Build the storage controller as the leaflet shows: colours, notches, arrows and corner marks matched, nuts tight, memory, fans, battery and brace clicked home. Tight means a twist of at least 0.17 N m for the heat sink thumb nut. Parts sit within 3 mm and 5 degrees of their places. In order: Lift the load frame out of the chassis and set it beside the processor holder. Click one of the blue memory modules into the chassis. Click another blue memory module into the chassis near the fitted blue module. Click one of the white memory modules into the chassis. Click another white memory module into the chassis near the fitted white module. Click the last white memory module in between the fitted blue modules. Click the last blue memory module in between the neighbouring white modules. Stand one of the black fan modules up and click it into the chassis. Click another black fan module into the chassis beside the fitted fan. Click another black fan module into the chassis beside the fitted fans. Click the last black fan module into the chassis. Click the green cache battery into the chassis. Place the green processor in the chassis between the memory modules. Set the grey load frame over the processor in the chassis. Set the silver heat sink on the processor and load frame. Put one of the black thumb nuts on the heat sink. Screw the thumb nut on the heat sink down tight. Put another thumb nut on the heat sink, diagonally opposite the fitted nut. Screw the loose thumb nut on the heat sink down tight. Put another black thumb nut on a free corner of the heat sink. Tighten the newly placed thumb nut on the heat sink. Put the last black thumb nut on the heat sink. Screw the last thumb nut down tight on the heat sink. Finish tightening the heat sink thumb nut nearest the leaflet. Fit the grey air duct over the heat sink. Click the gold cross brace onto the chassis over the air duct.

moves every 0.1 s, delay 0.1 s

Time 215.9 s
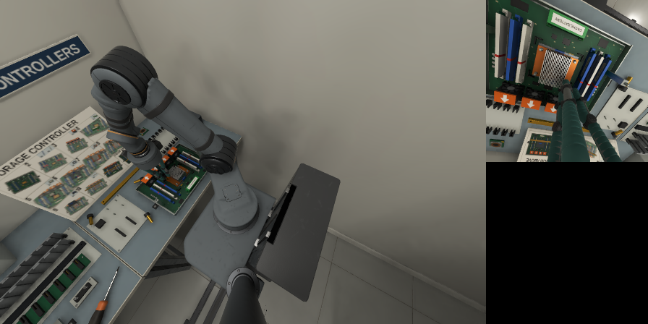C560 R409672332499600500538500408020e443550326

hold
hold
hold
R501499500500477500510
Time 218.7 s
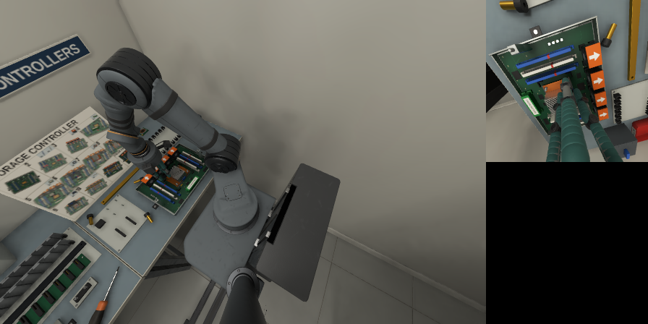C560 R409671332499600501402499521022e446551327

R501500500500554500500
R501500500500554500500
R501500500500555500500
R501500500499555500500
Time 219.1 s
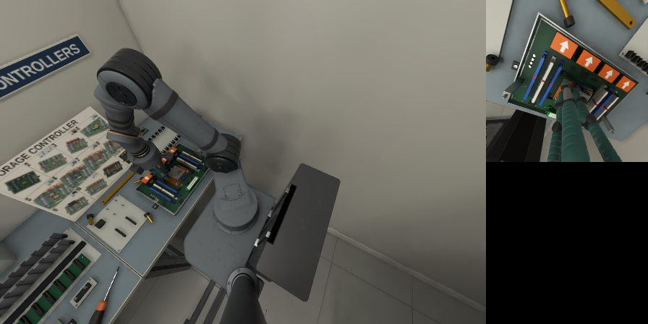C560 R409672332499600501448499586020e445551326

R501500500499554500500
R501500500500554500500
R501500500500554500500
R501500500500554500500
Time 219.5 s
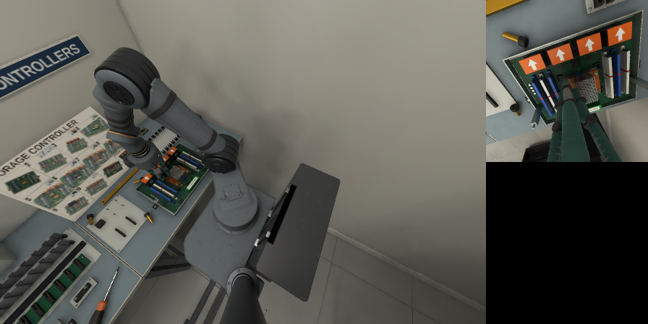C560 R409672332499600501518500598020e444551326

R501500500500554500500
R501500500500554500500e502502501
R501500500500554500500
R501500500500554500500
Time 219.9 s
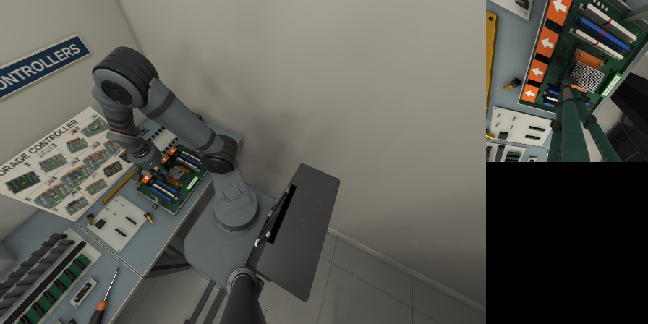C560 R409672332499600500584500554020e445550327

R500499500500554500500
R500499500500555500500
R500499500500554500500
R500499500500554500500
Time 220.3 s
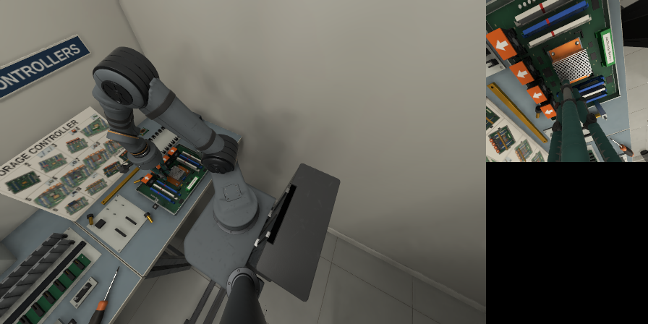C560 R409672332499600500597501474020e444550326

R500499500500554500500
R500499500500554500500
R500499500500550500500
R500499500500531500500
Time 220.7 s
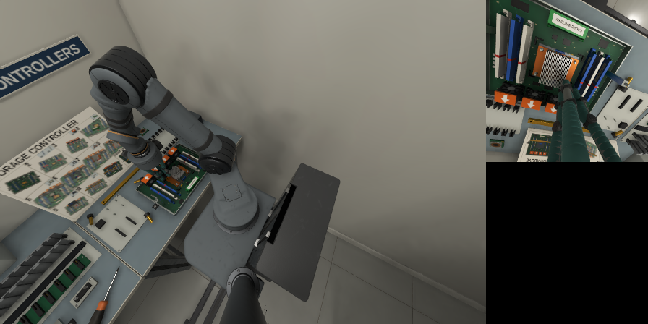C560 R409672332499600500538500407020e443549326

R500499500500510500500
hold
hold
hold
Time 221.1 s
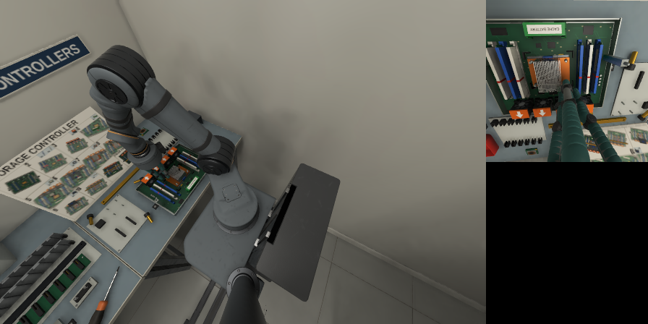C560 R409672332499600500521500402020e443549326

hold
hold
R500498500
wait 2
R500498500500477500510
R500498500500454500509
R501499500500447500500
R500501500500446500500
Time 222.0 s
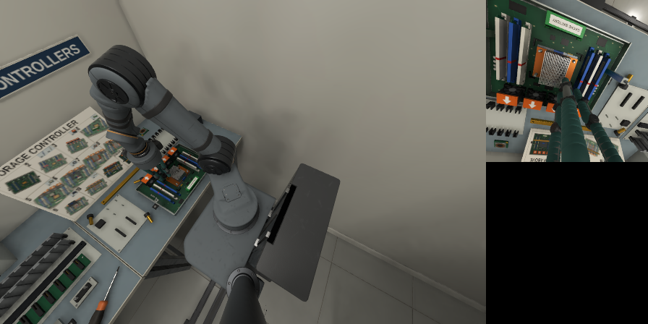C560 R409671332499600500568501427029e443549326

R500501500500446500500
R500500501500446500500
R500499500500446500500
R500500500500446500500
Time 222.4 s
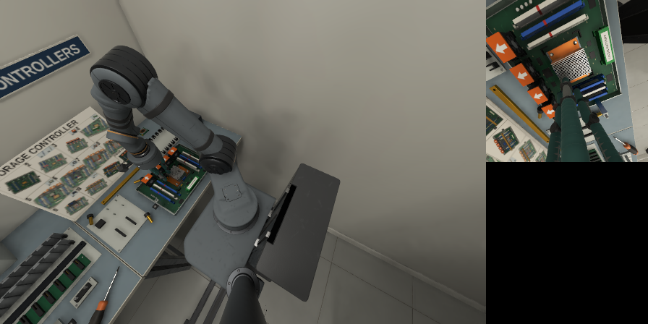C560 R409671332499600500600501501029e444550326

R500500500500446500500e503502501
R501500500500446500500
R501500500500446500500
R500500500500446500500
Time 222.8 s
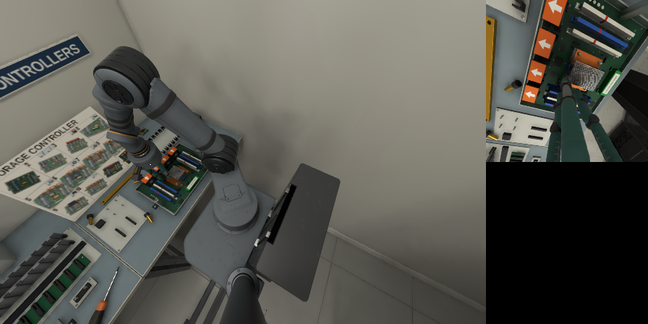C560 R409671332499600501567500574029e444550326

R499500500500446499500
R499500500500446499500
R500500500500446500500
R501500500500446500500
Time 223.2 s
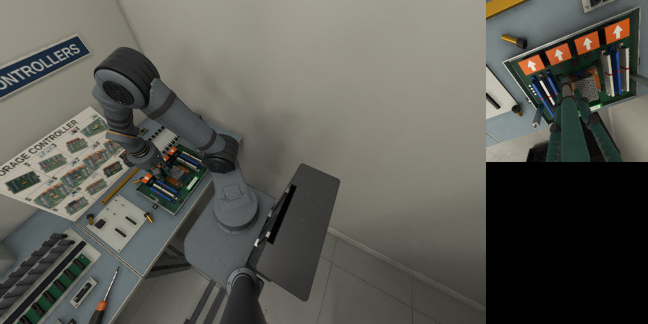C560 R409671332499600501492499600029e445550326

R500500500500446500500
R499500500500447500500
R500500500500446499500
R501500500500445499500
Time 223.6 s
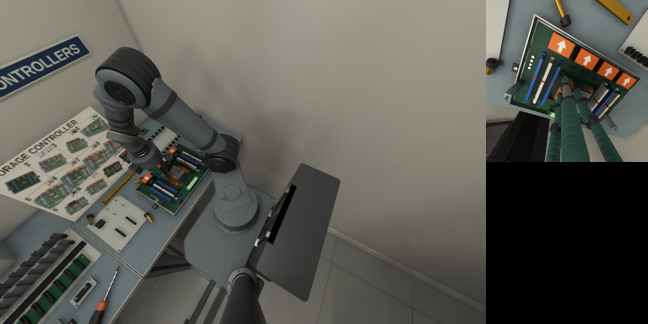C560 R409671332499600501421499561029e445550326

R500500500500447500500
R500500500500454500483e504503501
R500500500500492500500
R500500500500532500500
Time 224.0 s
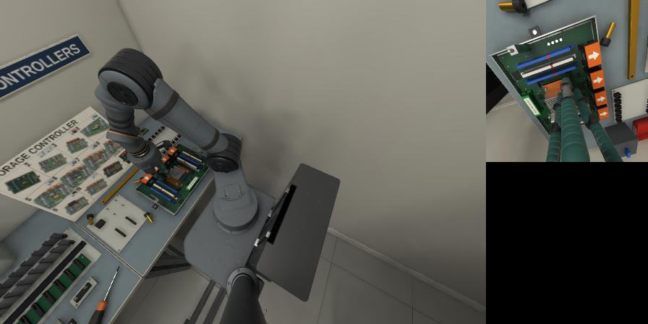C560 R409671332499600501401499513022e446551327

R499500500500551500500
R500500500500555500500
R500500501500554500500
R500500501500554500500
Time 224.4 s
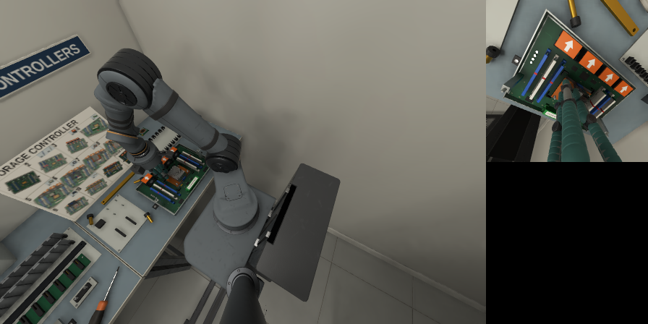C560 R409671332499600501440499580020e445551327

R500500501500554500500
R500500501500554500500
R501500501500554500500
R501500501500555500500
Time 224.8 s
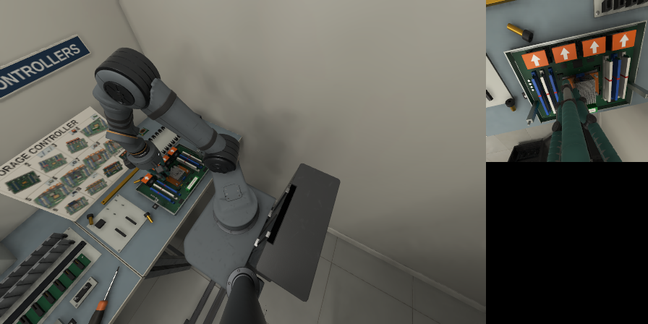C560 R409671332500600500517500598020e444551327

R501500501500555500500
R501500501501554500500
R501500501501553500500e504501500
R501499501500554500500
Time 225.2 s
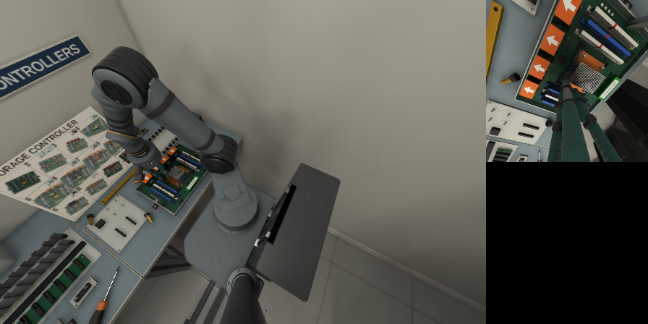C560 R409671332500600500578500562020e444550326

R501499501500555500500
R501499501501554500500
R501499500501553500500
R501499500500554500500
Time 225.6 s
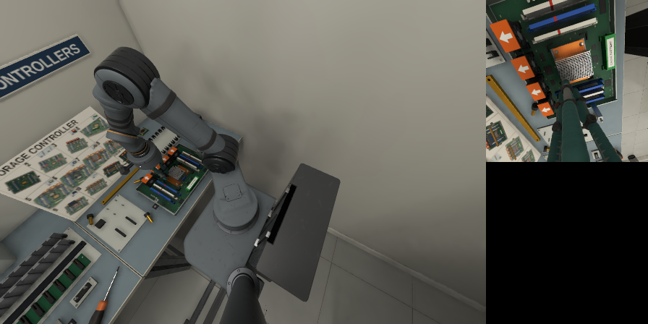C560 R409671332499600500599501485019e445550327

R501499500500555500500
R501499500500554500500
R501499500500553500500
R501499500500550500500
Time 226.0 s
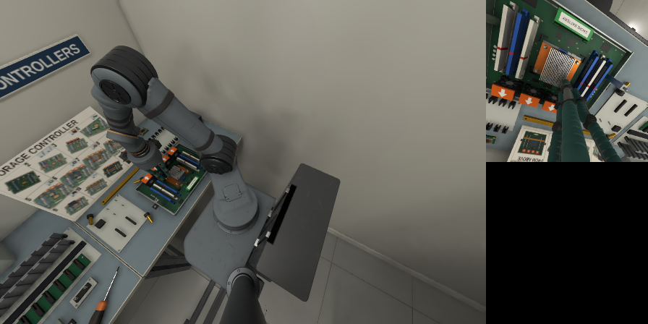C560 R409671332499600500546501411019e444550326

R501499500500531500500
hold
hold
hold
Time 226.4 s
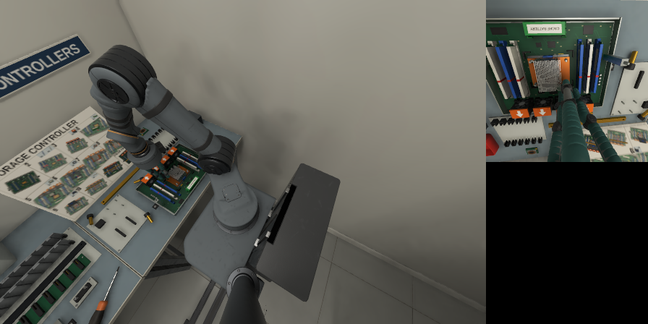C560 R409671332499600500521500402019e443549326

R501499500500477500510
R501499500500454500500
R501499500500446500500
R500500500500446500500
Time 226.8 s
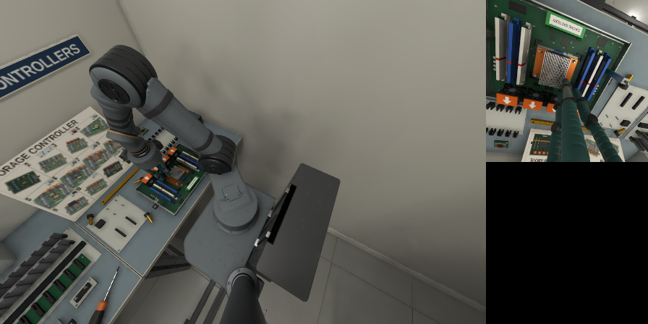C560 R409671332499600500561501421027e443549326

R499500500500446500500
R500500500500446500500
R500500500500446500500
R500500500500447500500
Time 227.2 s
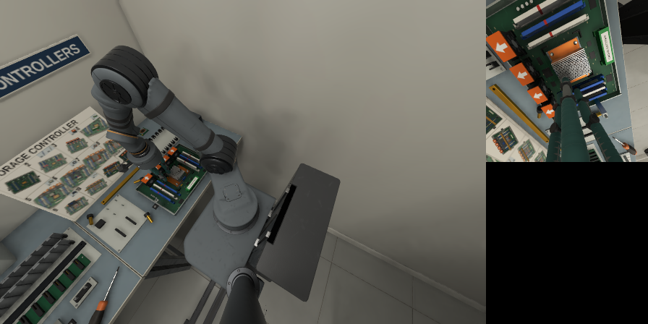C560 R409671332499600500600501491030e444550326

R500500500500446500500
R500500500500446500500
R500500500500446500500
R500500500500446500500
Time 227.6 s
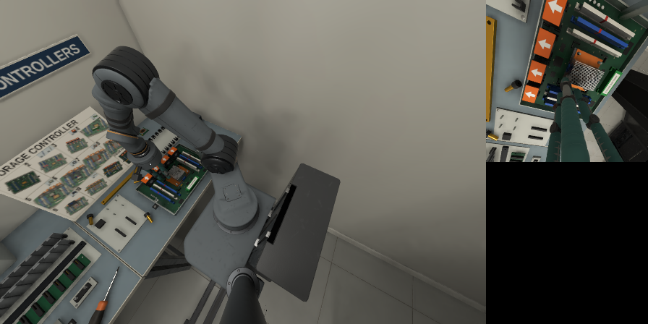C560 R409671332499600501574500567030e444550326

R500500500500446500500
R500500500500446500500
R500500500500446500500
R500500500500446499500e503503501
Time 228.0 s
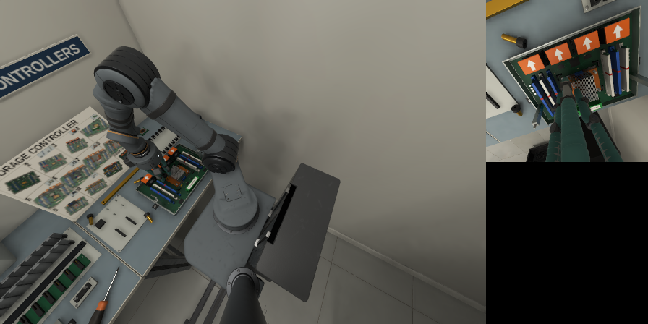C560 R409671332499600501501499600030e445550326

R500500500500446499500
R500500500500446500500
R500500500500446500500
R500500500500446500500
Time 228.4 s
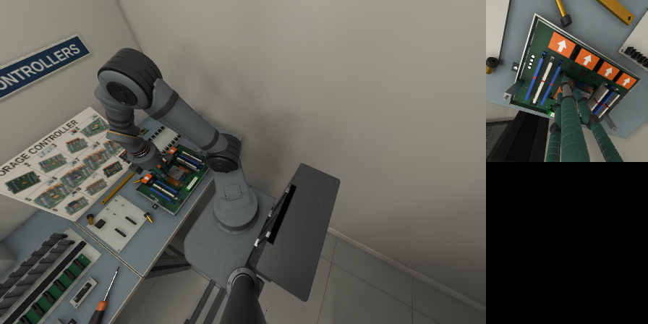C560 R409671332499600501427499569030e445551327

R500500500500446500500
R500500500500454499482
R500500500500492499500
R500500500500533500500
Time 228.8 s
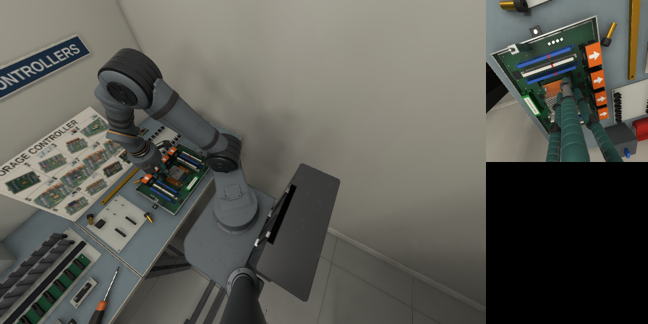C560 R409671332499600501400499507027e445551327

R500500500500552500500
R501500500500555500500
R501500500500554500500
R501500500500554500500
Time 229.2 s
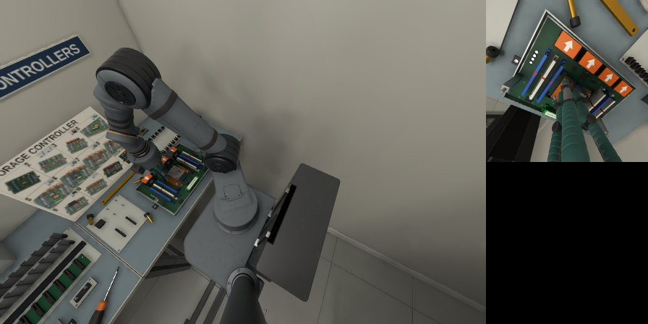C560 R409671332499600501439499580020e445551326

R500500500500554500500e502502501
R500500500500553500500
R500500500500554500500
R500500500500554500500
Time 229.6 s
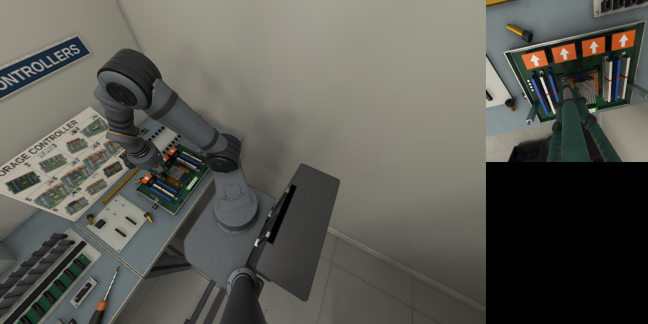C560 R409671332500600500517500599020e445551327

R500500500500555500500
R500500500500555500500
R500500500500554500500
R500500500500554500500
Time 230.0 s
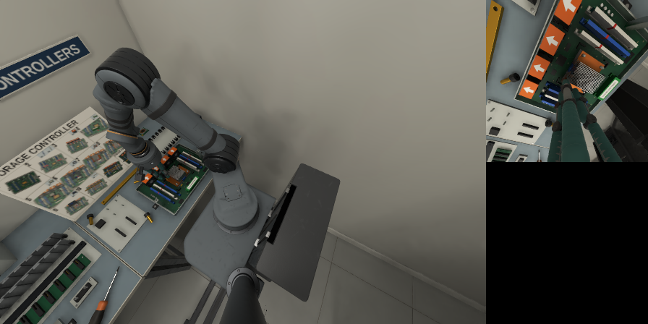C560 R409672332499600500578500562020e444551327

R500500501501554500500
R500500501501554500500
R501499501500554500500
R501499501500554500500
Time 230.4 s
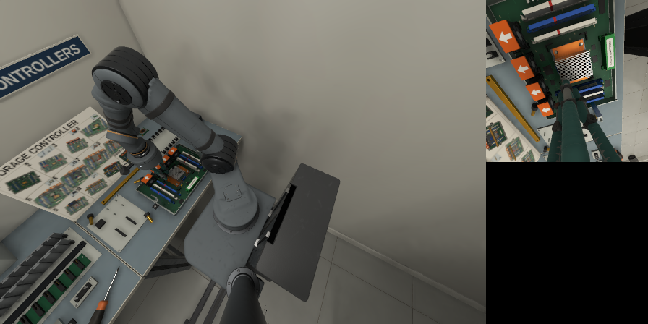C560 R409672332499600500597501474020e444550326

R501499501501554500500
R501499501501553500500
R501499501500554500500e501500500
R501499501500550500500
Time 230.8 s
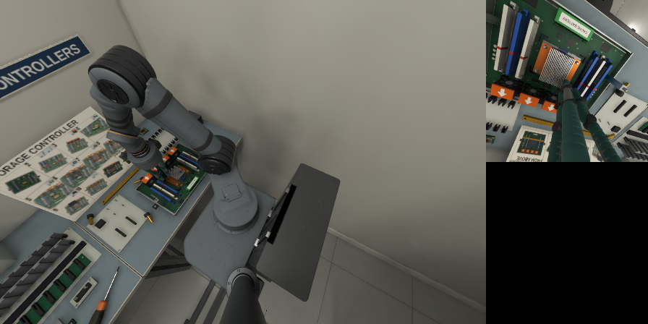C560 R409671332499600500547501412020e443549326

R501499501500532500500
hold
hold
hold
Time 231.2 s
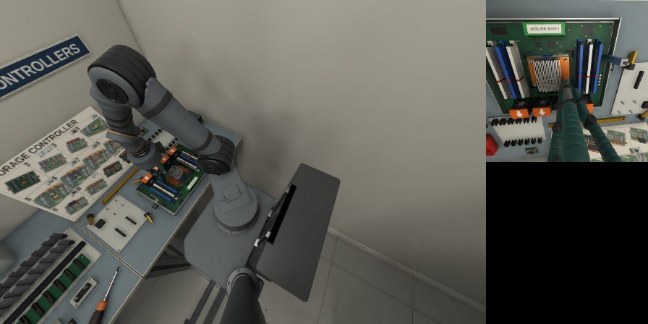C560 R409671332499600500521500402020e443549326

R501499501500500500510
hold
hold
hold
hold
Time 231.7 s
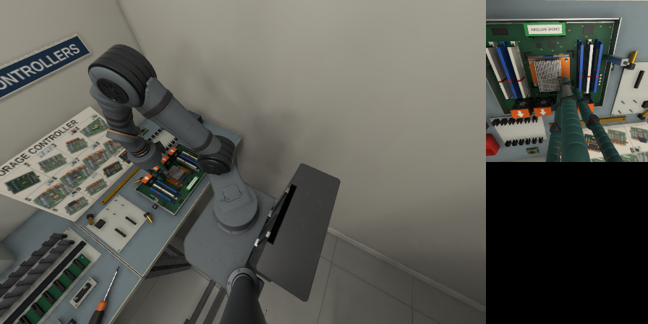C560 R409671332499600500520500402030e443549326

R500500499
hold
hold
hold
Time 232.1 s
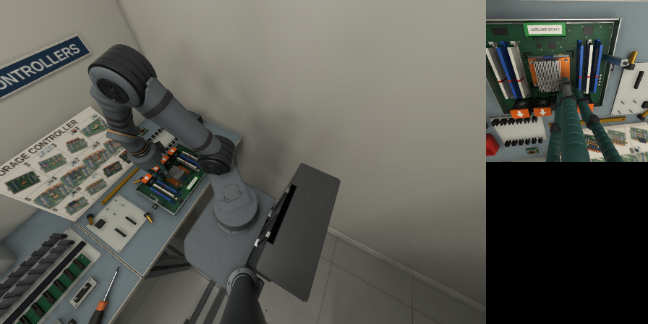C560 R409671332499600500521500402030e443549326

hold
hold
R500501500
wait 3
R500494500
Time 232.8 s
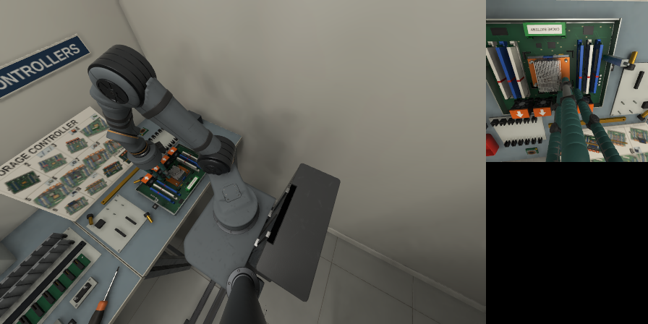C560 R409671332499600500521500402030e443549326

R499488499500498499509
R496486491497490497500
R493488482493481495500
R489493476489474494500
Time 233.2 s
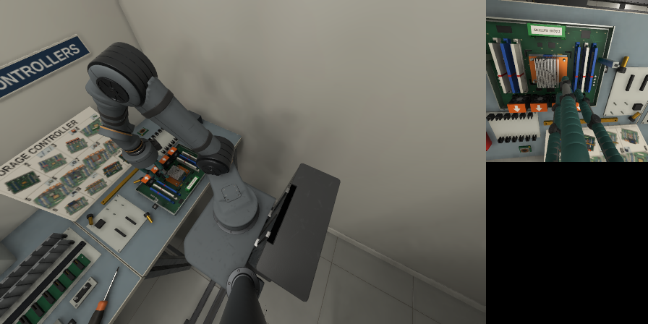C560 R407666328503600496535495407039e443548325

R487498472487469494500
R487500470485467495500
R487500469483467496500
R487500470482468498500
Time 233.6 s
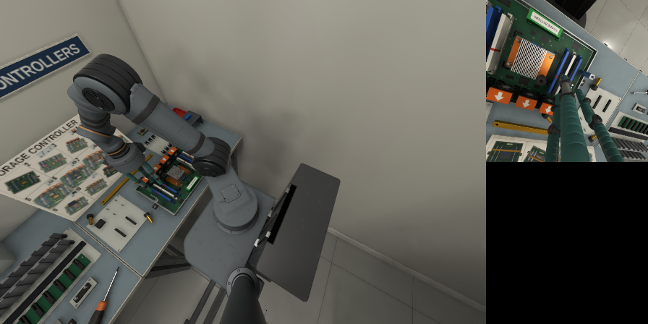C560 R403665317516597482569475432039e435552324

R487499470481468499500
R487499470480469501500
R487500470479470502500
R487502471477471503500
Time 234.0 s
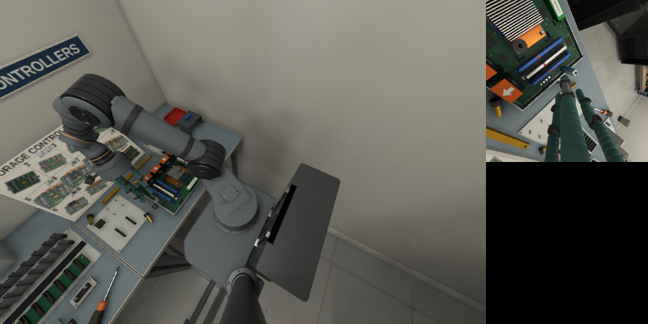C560 R396665302532588464591461488039e418564322

R488506472477474504500
R491518479483481504500
R495528487489488503500
R498526494494494502500
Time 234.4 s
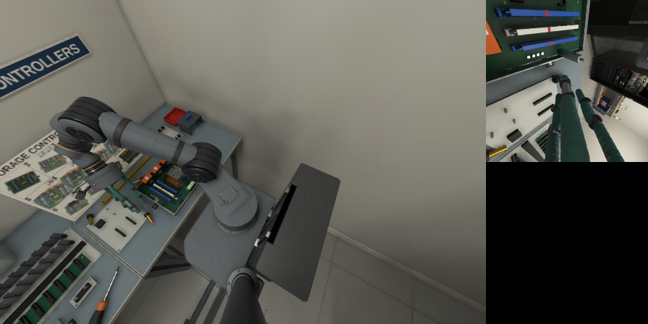C560 R392672293542578454591467526039e406577321

R499518500
R500509501
hold
hold
